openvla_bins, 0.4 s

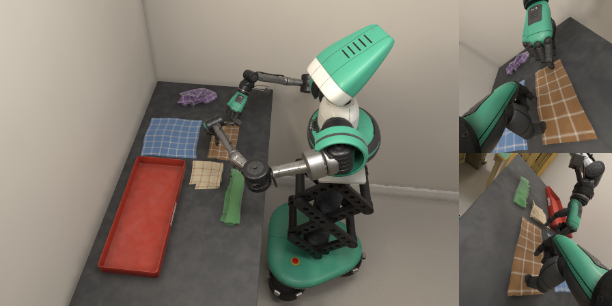R 30 -158 1920, -18 65 74, -44 62 -65, 29, tips 15 17 124, 15 77 125, 7 44 74, -10 40 66, -21 39 59. L -61 -66 1834, 0 68 74, 14 73 -67, 29, tips 15 -17 124, 15 -77 126, 6 -44 74, -10 -40 66, -21 -39 60. Base. Camera 2229, 0 -68 -74

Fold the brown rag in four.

123 153 117 137 97 112 77 128 128 128 128 128 128 128 128 128 128 128 128 128 128 128 124 114 154 127 142 152 77 128 128 128 128 128 128 128 128 128 128 128 128 128 128 128 128 128 128
